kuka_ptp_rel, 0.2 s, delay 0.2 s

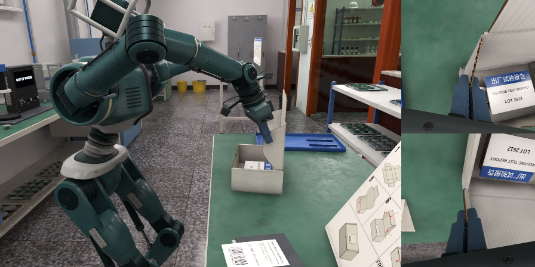R joints 121 20 -127 89 -72 49 35, 563 -68 189, 35 17 -92, -43 90 0, 2. L joints 109 52 -109 109 75 -55 46, 552 191 191, 55 -18 -81, -31 -95 0, 2. Torso joints 360. Base. Camera 598 -956 478, -25 92 -30, 97 26 -2

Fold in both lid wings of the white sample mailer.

R: PTP_REL {A1 -0.06, A2 -2.71, A3 0.64, A4 -0.43, A5 -2.55, A6 2.58, A7 11.61}
R: GRIP(0.5)
L: PTP_REL {A1 0.13, A2 -3.97, A3 -0.08, A4 -0.01, A5 -2.82, A6 -5.42, A7 12.23}
L: GRIP(0.4)
